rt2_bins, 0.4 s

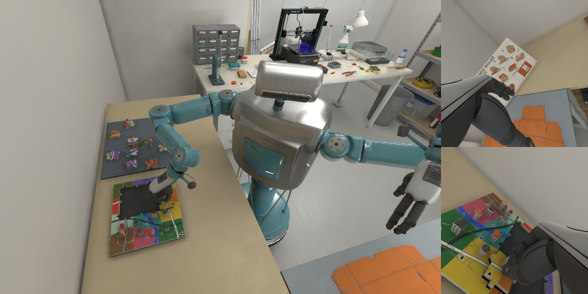R 580 -211 844, 2 0 -100, 79 -62 2, 3, tips 15 34 124, 16 59 126, 6 45 64. L 360 421 1127, 0 0 -100, -100 0 0, 96, tips 15 12 123, 21 -106 124, 4 -106 125. Base. Camera 863 223 1578, -62 -40 -68, -58 81 5

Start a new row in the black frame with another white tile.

0 127 128 121 128 128 130 255 128 128 128 128 128 128 128 128 128 128 128 128 128 128 128 0 128 128 128 128 128 128 128 128 128 128 128 128
